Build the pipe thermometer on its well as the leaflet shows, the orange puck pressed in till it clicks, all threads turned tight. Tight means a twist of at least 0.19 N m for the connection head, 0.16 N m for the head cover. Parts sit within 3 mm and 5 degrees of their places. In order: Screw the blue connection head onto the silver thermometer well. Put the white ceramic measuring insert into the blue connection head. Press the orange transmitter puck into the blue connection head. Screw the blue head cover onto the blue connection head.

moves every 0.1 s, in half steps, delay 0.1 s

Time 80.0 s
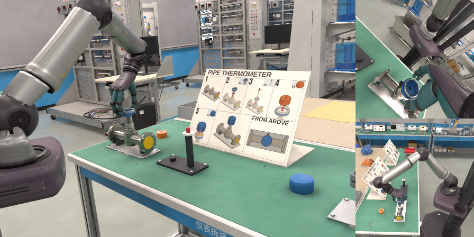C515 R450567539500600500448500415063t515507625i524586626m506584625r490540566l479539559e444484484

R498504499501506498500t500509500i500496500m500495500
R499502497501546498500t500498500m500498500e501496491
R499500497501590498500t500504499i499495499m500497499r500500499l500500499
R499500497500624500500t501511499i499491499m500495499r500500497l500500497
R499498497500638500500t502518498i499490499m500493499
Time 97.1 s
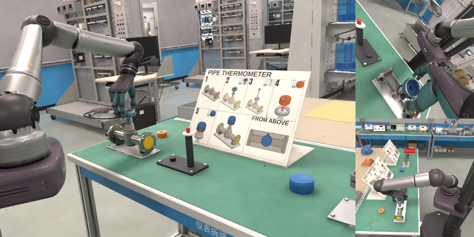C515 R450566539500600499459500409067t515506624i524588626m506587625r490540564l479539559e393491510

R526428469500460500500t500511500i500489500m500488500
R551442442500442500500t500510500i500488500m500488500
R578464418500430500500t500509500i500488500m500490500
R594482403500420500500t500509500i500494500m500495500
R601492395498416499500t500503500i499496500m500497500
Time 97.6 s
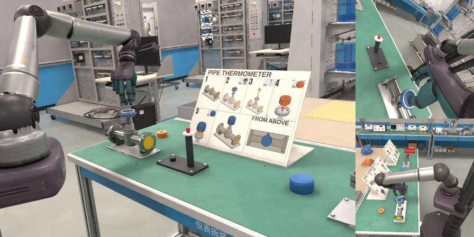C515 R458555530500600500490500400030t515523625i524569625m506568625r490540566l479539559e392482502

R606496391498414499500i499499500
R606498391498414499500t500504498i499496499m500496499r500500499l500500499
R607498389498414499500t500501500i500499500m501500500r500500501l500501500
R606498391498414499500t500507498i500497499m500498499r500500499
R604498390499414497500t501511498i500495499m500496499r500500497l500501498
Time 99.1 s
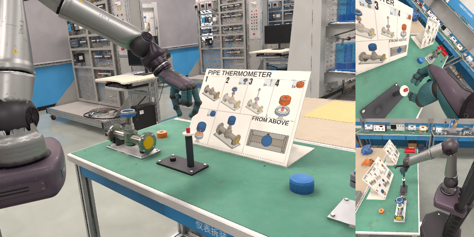C515 R502560486500600500593500462024t515527624i523566625m506566625r490540566l479539559e403462472

hold
hold
R500514496
R501532494
R501548494
R501552494
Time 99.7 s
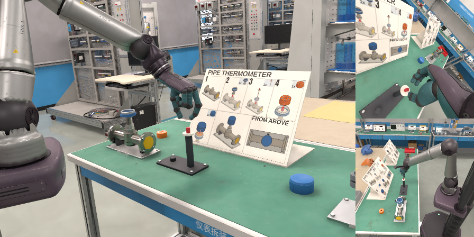C515 R503563486500600500593500463024t515527624i523566625m506566625r490540566l479539559e405463474

R499546495
R498538496
hold
R499512497
hold
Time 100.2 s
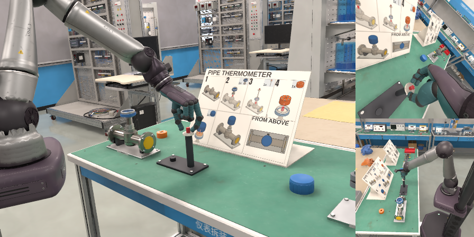C515 R503572485500600500593499463024t515527624i523566625m506566625r490540566l479539559e407466479

Rt500505500i500497500m500495500
hold
R499498497t500505500i500496500m500495500
Rt500504500i500496500m500495500
Rt500504500i500496500m500495500
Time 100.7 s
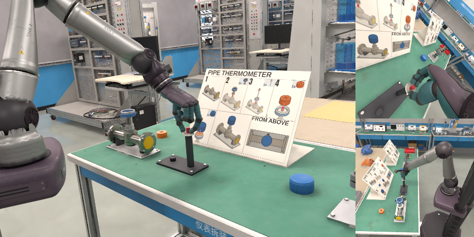C515 R503572485500600500593499463015t515532624i523563625m506561625r490540566l479539559e407466479

Rt500504500i500496500m500495500
Rt500504500i500496500m500494500
Ri500496500m500494500
Rt500499499i500496500m500500499
Rt500499499m500501499
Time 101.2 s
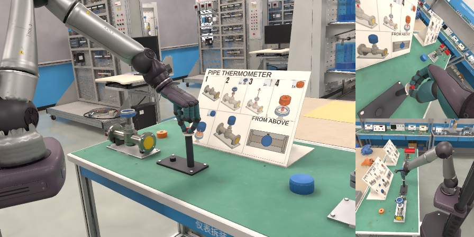C515 R503572485501600500593499463006t515535625i524558625m506555626r490540566l479539559e407466479

Rt500507498i500499499m500496498
Rt501512497i499499499m500493498r500500497l500500498
Rt501510498i500500499m500495498
Ri499497499m499495498r500500497l500500497
Rt500508498r500500497
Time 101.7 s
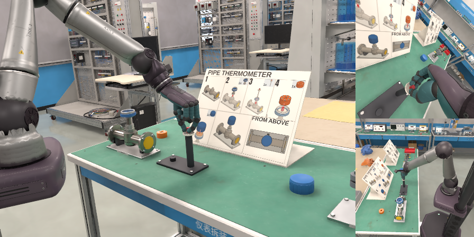C515 R503572485500600500593499463004t516537624i524558625m507554625r490540563l479539558e407466479

Ri499496499r500500497l501500498
Rr500500497l501501498
Rr500500497l501501498
Rl500500498
Rr500501498l500500498
hold
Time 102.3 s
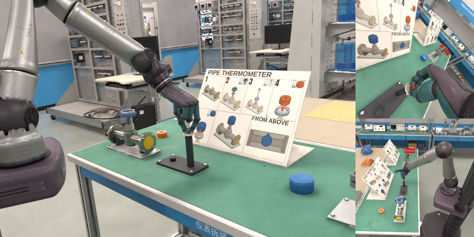C515 R503572485500600500593499463003t516537624i523557625m506553625r490540558l479540553e407466479

hold
R499480497t499508497r499501499l500501499
R499460497
R499434497
R498414499t499508498r500501499l500501499
R498392499
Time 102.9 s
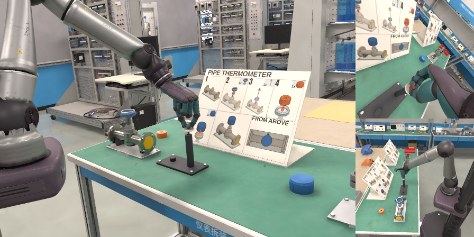C515 R503566485501600500593499463003t516537624i523558625m506553625r490541557l478541552e404463474

R496376500
R486366508
R472370523t500509497i499495499m500495498r500501499
R445400548t500511496i499495498m500494497
R420436573i499494498
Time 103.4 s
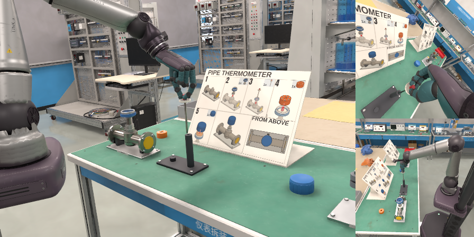C515 R500541488501600500593499463003t516537624i523557625m506553626r490543556l478542551e398458457

R402466592
R395478603
R392484605
R393484603
R391486602
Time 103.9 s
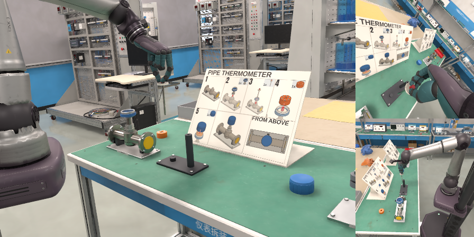C515 R482534506501600500593499463003t516537624i523557625m506553625r490543556l478542551e395457454

R393484603e474508536
R391486602
R394486602t499509497i499496498
R400486596t499510497i499495498
R411490584t499509497
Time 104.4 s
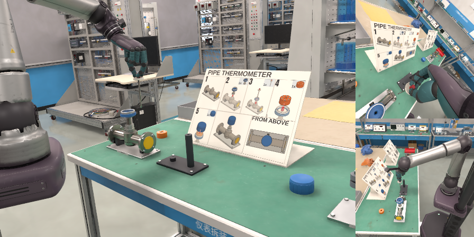C515 R460532528501600500593499463003t516537624i523557625m506553625r490543556l478542551e390459462

R432506562t499508498i499496499m500495498
R454522540t499507498m500496498
R476532520
R490532508
R497524501
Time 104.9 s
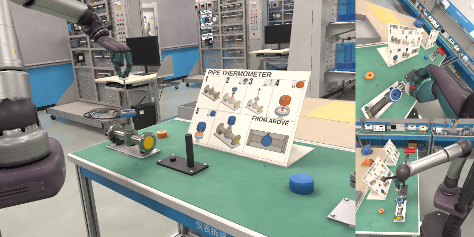C515 R449534538501600500593499463004t515537625i523557625m506553625r490543556l478542551e386461468

R499514497
R499508497
hold
hold
hold
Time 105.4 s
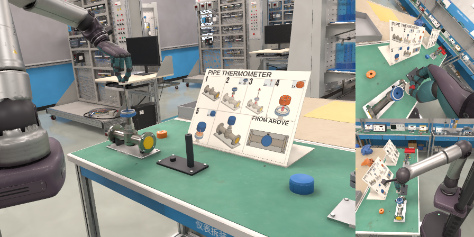C515 R449537539501600500593499463004t515537625i523557625m506553625r490543556l478542551e386462469

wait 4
R502498497
hold
hold
hold
R502500497
R503502495
R503508495
